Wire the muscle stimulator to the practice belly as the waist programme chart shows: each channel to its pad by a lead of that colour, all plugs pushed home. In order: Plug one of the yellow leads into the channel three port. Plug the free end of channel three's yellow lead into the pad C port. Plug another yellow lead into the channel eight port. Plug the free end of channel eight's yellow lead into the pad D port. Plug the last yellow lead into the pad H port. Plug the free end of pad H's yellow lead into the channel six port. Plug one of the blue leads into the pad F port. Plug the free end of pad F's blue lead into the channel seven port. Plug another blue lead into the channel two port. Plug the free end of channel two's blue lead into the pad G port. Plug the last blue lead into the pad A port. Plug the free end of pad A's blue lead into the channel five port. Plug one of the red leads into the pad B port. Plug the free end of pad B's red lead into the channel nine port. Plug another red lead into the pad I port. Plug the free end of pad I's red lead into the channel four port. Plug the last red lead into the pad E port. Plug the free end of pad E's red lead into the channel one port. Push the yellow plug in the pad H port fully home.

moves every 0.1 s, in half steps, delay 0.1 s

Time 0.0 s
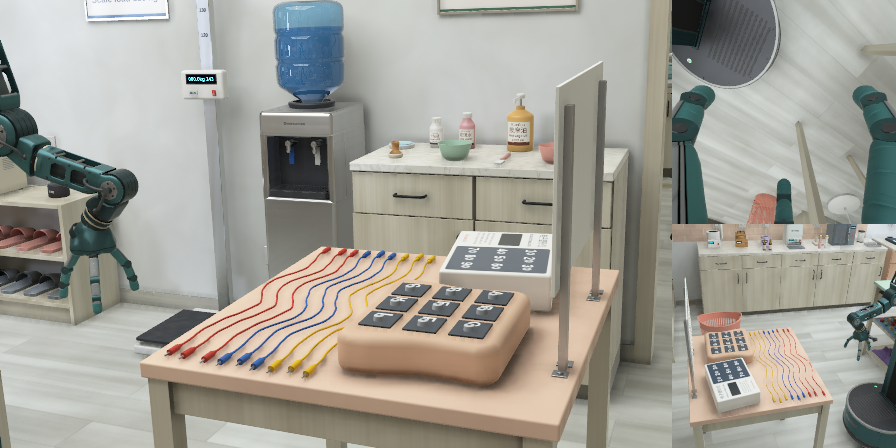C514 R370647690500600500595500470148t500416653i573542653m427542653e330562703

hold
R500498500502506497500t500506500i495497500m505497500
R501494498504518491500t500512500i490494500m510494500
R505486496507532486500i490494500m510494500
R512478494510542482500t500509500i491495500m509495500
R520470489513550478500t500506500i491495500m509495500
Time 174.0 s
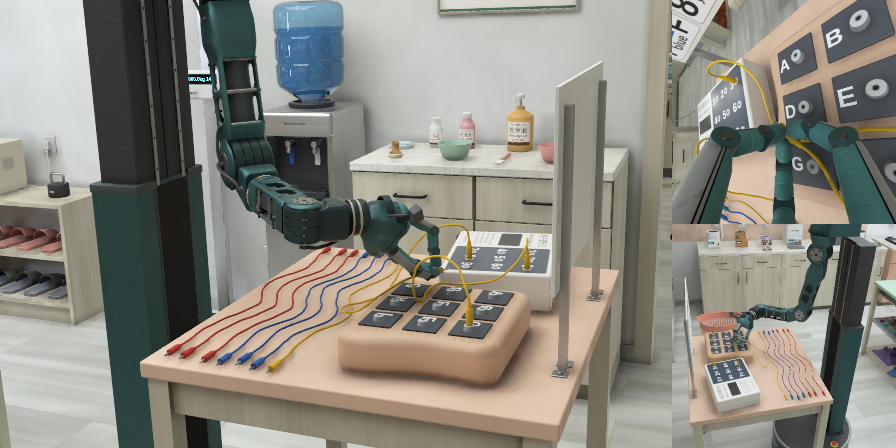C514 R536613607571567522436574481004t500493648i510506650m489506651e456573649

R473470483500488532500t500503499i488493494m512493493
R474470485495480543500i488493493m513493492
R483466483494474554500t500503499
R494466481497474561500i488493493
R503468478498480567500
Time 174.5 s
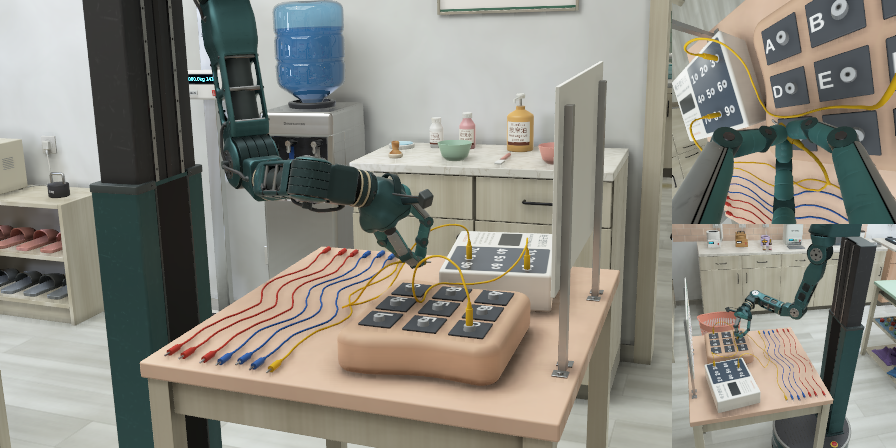C514 R529605603538588529417546469002t500495647i510506650m489506651e464569637

R510472478495488570500t500496502i495497498m506497497
R518478488482494568500t500493504i500500501m501500501
R523486502471494563500
R531492514462496559500t500498501i497498499m503498499
R543492522457500555500t500507497i490494495m510494495
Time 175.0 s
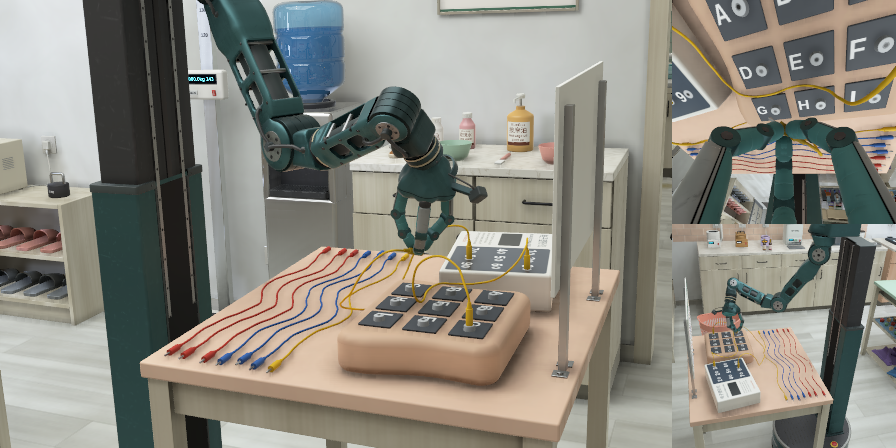C514 R531600600479596516410487459005t500489651i510506651m491505651e485559630

R553498525452504552500t500511495i487492492m513492492
R558504521451508546500t500500502i501500502m499500502
R552516512452508535500t500500503i501500503m499500503
R542526502457504524500t500501502
R524532497470500516500t500504501i497498501m503499501
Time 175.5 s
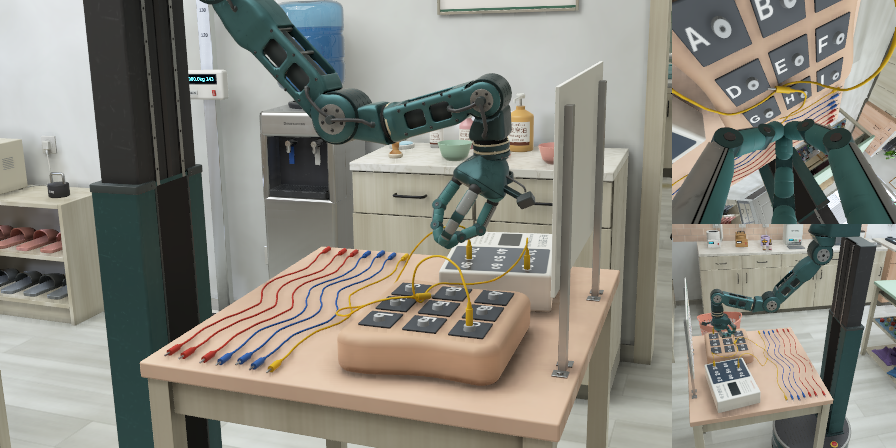C514 R544601604441579481424438480002t500491653i508505652m492505652e505549639

R511534498482496509500
R502540497t500507497i492495496m508496496
R501540498497498498500t500506497i493496497m506496497
R499526497t500506497
R500510500i494496497
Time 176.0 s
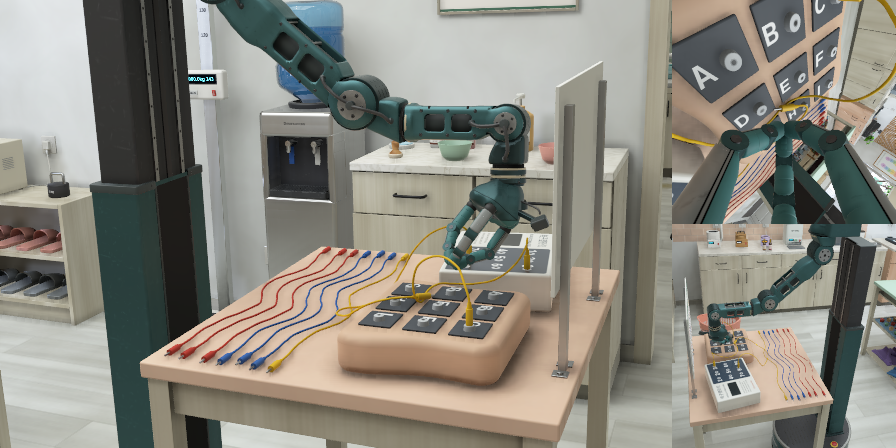C514 R546610603437572471428432488000t500493653i507504653m493504653e509546641

hold
hold
R482488487511502495500
R462476471521502490500t500502498i498499497m502499498
R443468456531496483500t500494499i504503499m496502499
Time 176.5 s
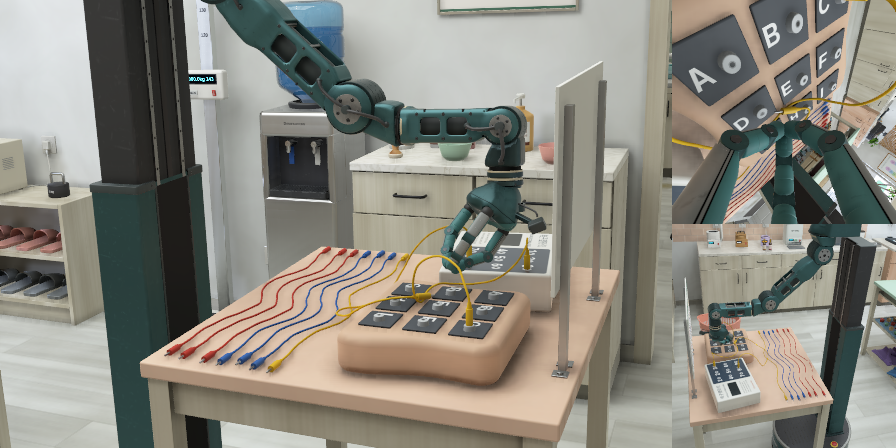C514 R543608601440576477425436483000t500492653i507504653m493504653e504550638

R432466448539488476500t500489499i509505499m491505499
R428474445546484466500i509505500
R432484448549482461500
R444494454551484458500
R457504460553488459500
